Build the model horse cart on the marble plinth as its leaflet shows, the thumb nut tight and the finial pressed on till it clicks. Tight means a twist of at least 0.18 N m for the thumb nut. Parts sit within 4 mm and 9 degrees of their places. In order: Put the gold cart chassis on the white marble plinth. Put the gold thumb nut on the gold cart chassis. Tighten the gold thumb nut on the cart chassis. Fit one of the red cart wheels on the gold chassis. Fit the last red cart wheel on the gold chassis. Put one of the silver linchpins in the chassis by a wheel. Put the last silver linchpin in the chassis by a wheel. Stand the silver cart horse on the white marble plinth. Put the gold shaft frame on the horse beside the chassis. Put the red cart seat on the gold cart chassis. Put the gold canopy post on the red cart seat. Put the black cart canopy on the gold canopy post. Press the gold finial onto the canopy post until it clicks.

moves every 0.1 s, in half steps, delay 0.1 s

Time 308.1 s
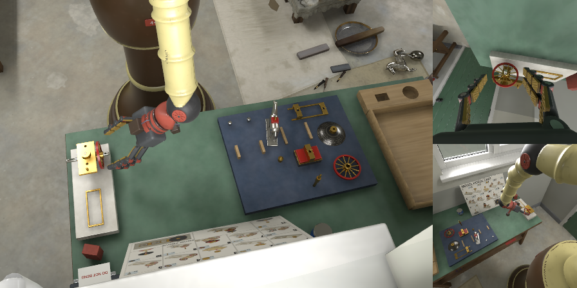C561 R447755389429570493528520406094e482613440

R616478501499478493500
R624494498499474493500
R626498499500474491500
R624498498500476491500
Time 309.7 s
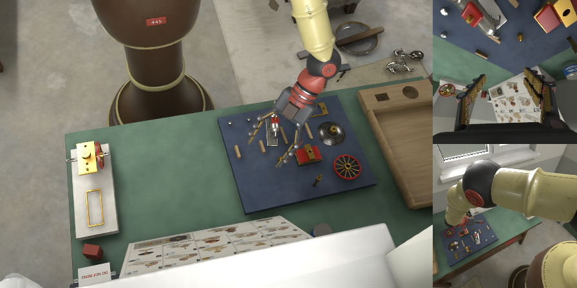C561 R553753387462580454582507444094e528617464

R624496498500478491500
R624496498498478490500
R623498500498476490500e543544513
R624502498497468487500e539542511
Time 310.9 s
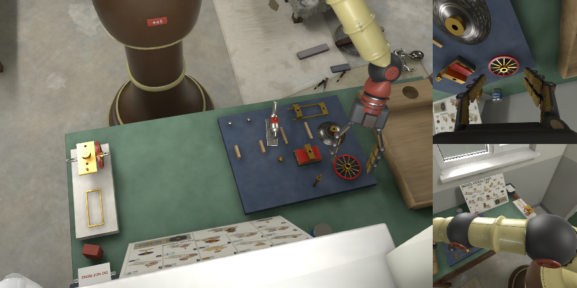C561 R609766386487582444596497474094e545646471

hold
R497510501
R498520499
R496524500
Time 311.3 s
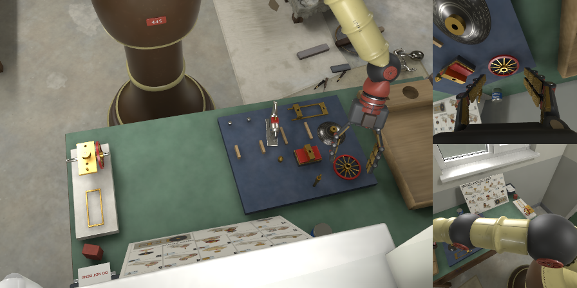C561 R609768386488582444596497474094e545650471

R496516500
R496506503
hold
R496494503
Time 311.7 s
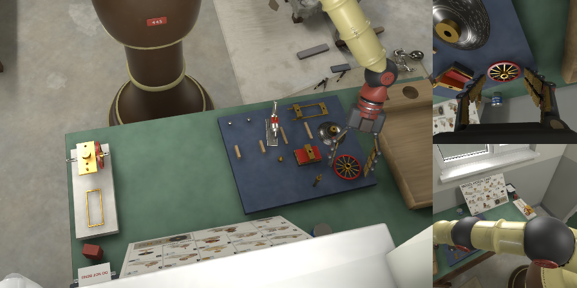C561 R609771385488582444596497474094e545652471

R495494502500500500473
hold
hold
R496496503
hold
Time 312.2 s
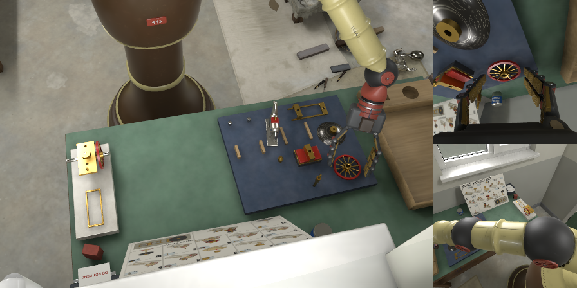C561 R609771385488582444596497474092e545652471

hold
hold
hold
hold
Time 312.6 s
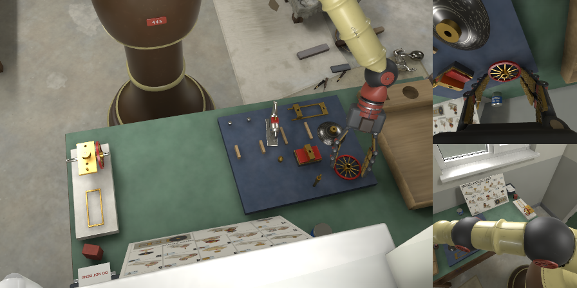C561 R609771385488582444596497474078e545652471

hold
hold
hold
R495470502
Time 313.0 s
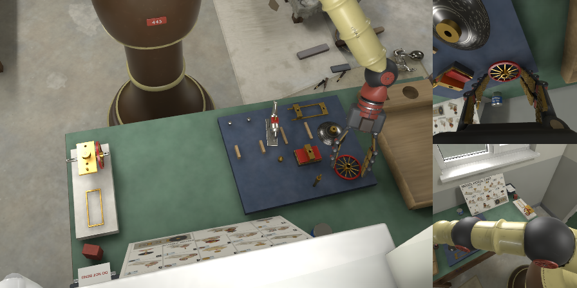C561 R609771385488582444596497474077e545652471

R492442503
R484406501
R466392501
R440392499
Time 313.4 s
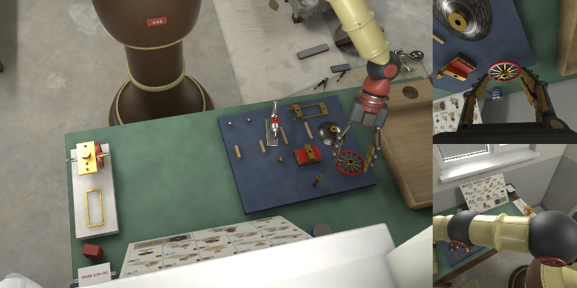C561 R607759385489582444597496475077e543634471

R418410498503502499500
R400438498514510487500
R392462496525518472500
R381480495527520469500
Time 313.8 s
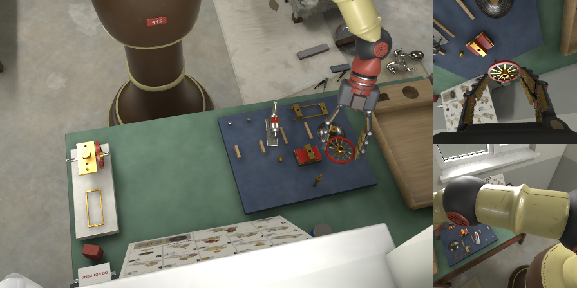C561 R590743385493586449595491471077e530610468

R374490496523516473500
R372496500520514479500
R374496501519512480500
R377496498517512480500
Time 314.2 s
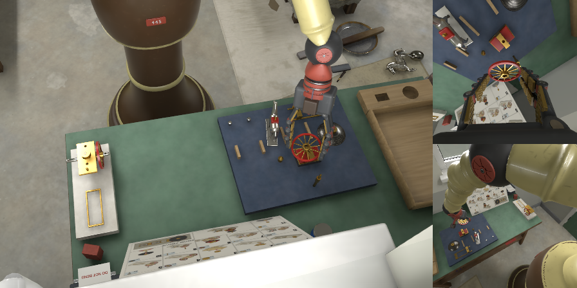C561 R565741384505593463588479458077e512596461

R378498496517512480500
R390496495515512483500
R407498497514510487500
R420498499511508488500
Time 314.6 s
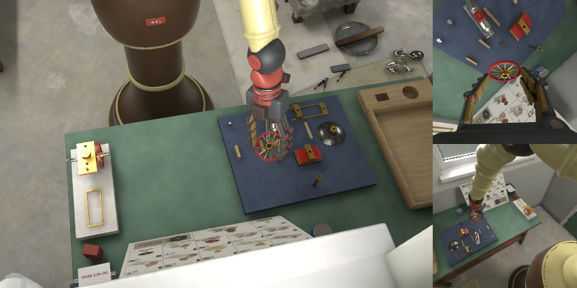C561 R541741384516595473581472449077e498588453

R411496499513508484500
R390496500514510480500
R376494497516512477500
R371496497516512477500
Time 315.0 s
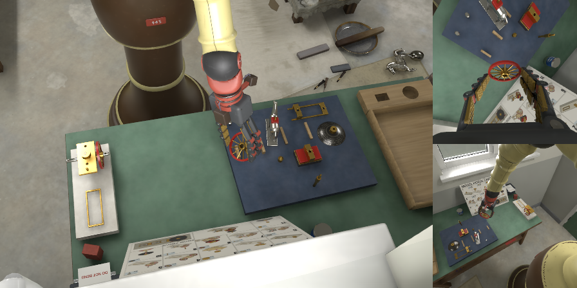C561 R525742383524595480575469442077e485589453

R374496496517510480500
R377498498517510480500
R377498498517512480500
R377498498517512480500
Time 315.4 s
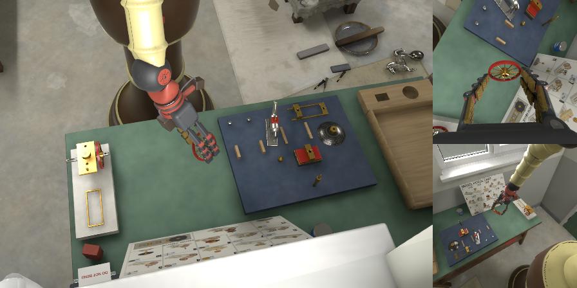C561 R495741382540591490563465431077e459593449

R376496497517512480500
R375498499517512480500
R376496497517512480500
R377496498516512481500
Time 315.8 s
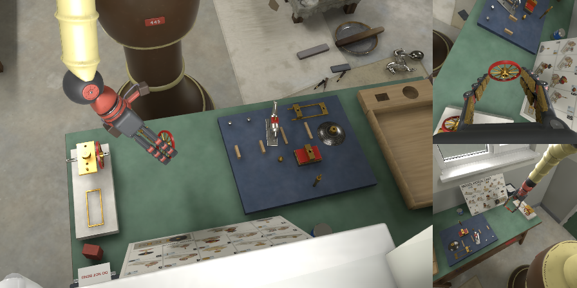C561 R469741381554584497551465421077e438599445

R380496497516512481500
R380496497517510480500
R380496497517510480500
R380498497517512480500
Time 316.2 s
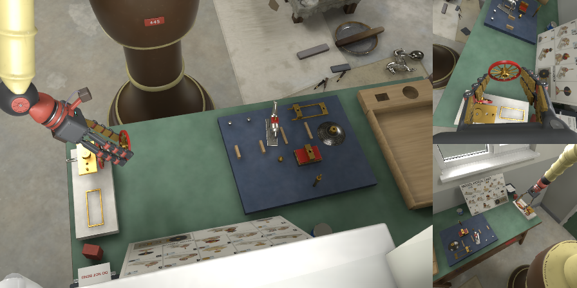C561 R442741381566575502539468414077e418609442

R385500497519516476500
R394504497524518470500
R400518498522516471500
R404540498514510482500
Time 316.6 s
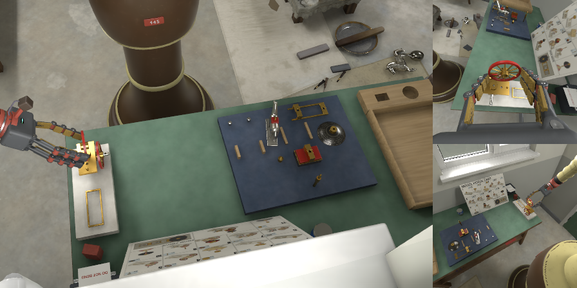C561 R418742380579561505524477406077e399629442

R415566499
R439588500501502498500
R468592502
R488576501
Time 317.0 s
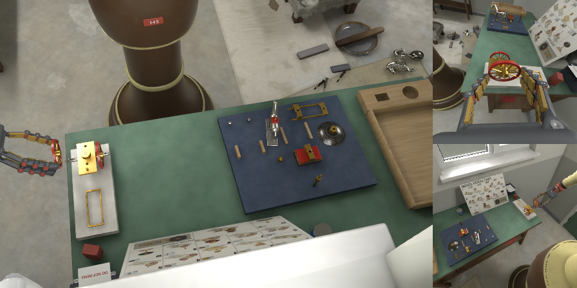C561 R401757380583555506520480404077e391655443

R500546500
R504518500
Re512536513
hold
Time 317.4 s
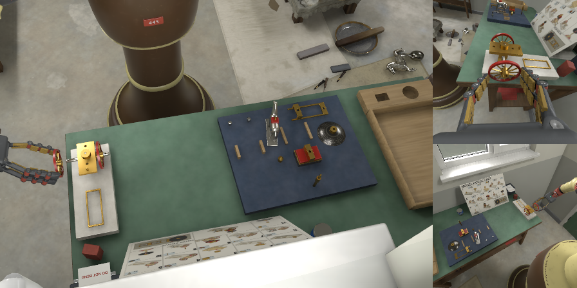C561 R400766379583555505519480404077e391663444

Re506528505
hold
hold
hold
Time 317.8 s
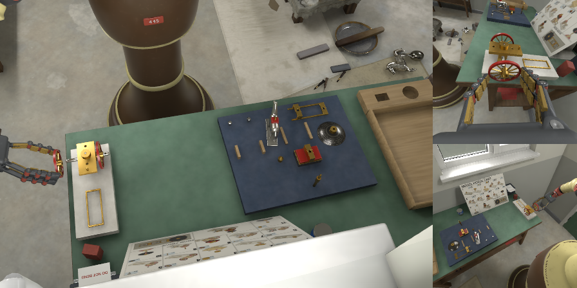C561 R400766379583556505520480404077e392664444

hold
R503494504
R505494503
R507494504
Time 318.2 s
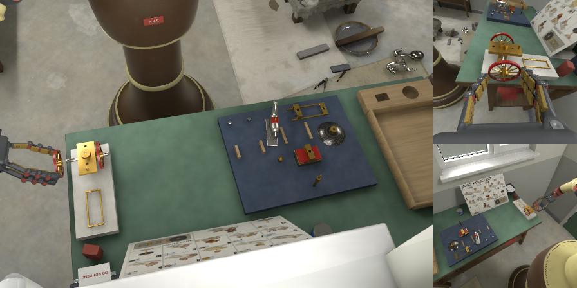C561 R400766379583556505519480404077e392664444

hold
R503494504
hold
hold
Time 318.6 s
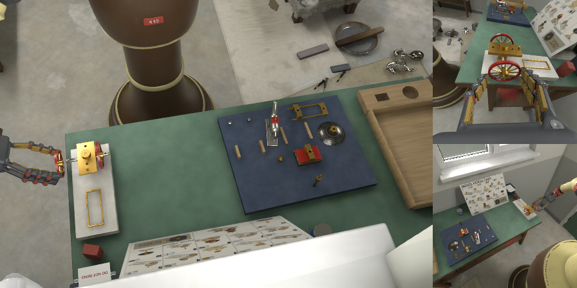C561 R401766379583556505520480404077e392663444

R502496505
R503496508498500499500
R506496510
R510496507
R511494505
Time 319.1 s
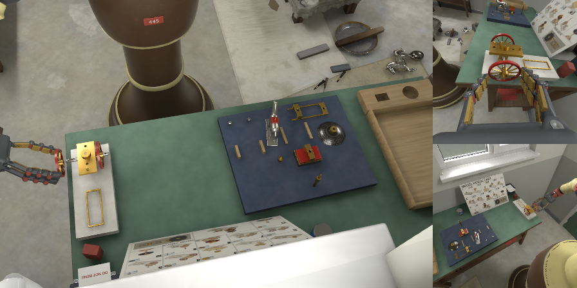C561 R401767380583555505519479404077e392662444

R512494506
R512496506
R513496505
R513496505
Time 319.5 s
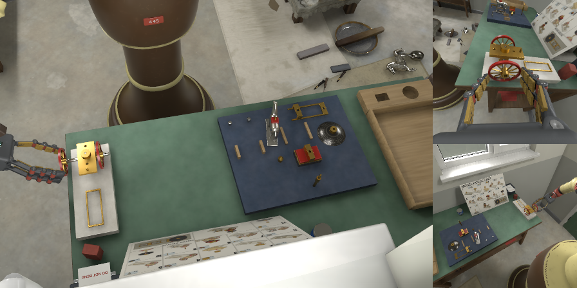C561 R403766381583555505519479404077e393661444

R513496505
R512496506
R512496506
R513496505
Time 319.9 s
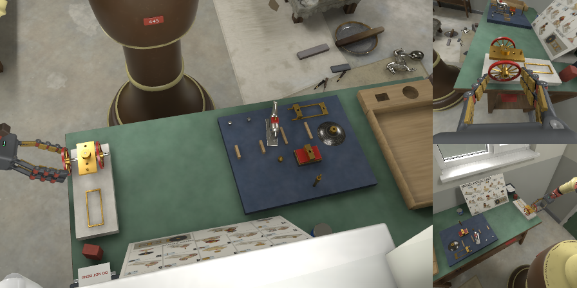C561 R406766381583555505519479404077e394659444

R513494505
R512496506
R512496506
R512496506
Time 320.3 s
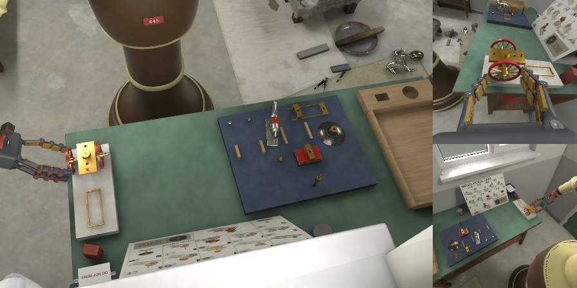C561 R408766382583555505519479404077e395657443

R513494505
R512494504
R511496505
R512496506
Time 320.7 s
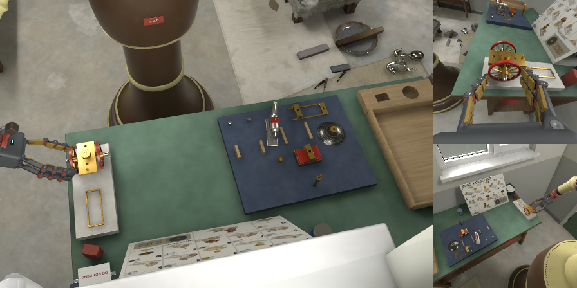C561 R410766382583555505519479404077e395656443

R512496506
R513496505
hold
R503494504
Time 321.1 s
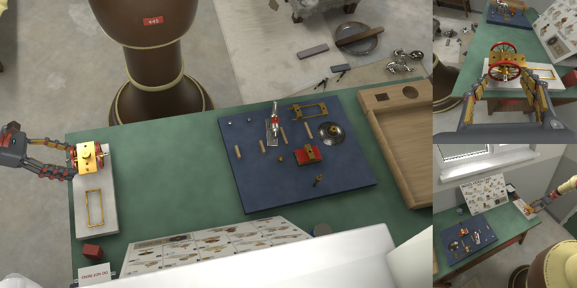C561 R411766382583556504519479404077e396654443

hold
R503496504
hold
hold
